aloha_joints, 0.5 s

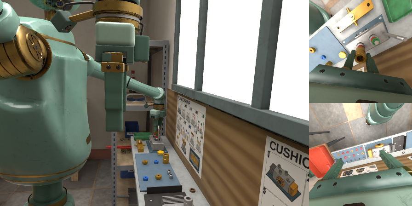R joints 17 137 -17 130 150 -77 39, 277 -401 414, 0 0 -100, 0 100 0, 110. L joints 64 64 -79 70 108 -84 -11, 457 507 125, -1 0 -100, 67 74 -1, 32. Torso joints 435. Base. Camera 299 -715 480, 11 98 -16, 99 -10 3
[1.109, 1.115, -1.379, 1.230, 1.877, -1.473, -0.196, 0.29, 0.303, 2.385, -0.297, 2.269, 2.620, -1.337, 0.689, 1.00, 0.435, 0.000, 0.000, 0.000]

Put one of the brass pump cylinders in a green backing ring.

[1.065, 1.079, -1.377, 1.175, 1.850, -1.412, -0.238, 0.00, 0.302, 2.384, -0.297, 2.268, 2.620, -1.337, 0.689, 1.00, 0.435, 0.000, 0.000, 0.000]
